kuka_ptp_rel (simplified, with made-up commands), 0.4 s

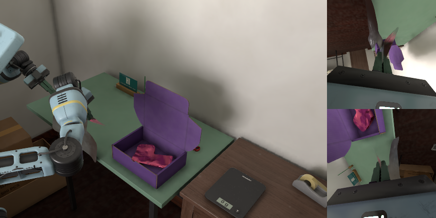R joints 117 17 -72 97 69 -95 -35, 558 -13 223, 38 13 -92, -86 -31 -40, 2. L joints 52 55 -1 131 -96 77 144, 470 249 219, 50 -61 -61, 86 30 40, 2. Torso joints 375. Base. Camera 279 -1079 1000, 42 71 -56, 87 -48 5

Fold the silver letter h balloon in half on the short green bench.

R: PTP_REL {A1 -2.48, A2 -2.63, A3 -0.57, A4 -6.60, A5 -12.56, A6 10.31, A7 -3.78}
R: GRIP(4.3)
L: PTP_REL {A1 2.99, A2 -2.93, A3 -3.51, A4 -8.56, A5 -6.96, A6 -5.91, A7 -13.99}
L: GRIP(3.1)
SET_torso({t1 1.0})
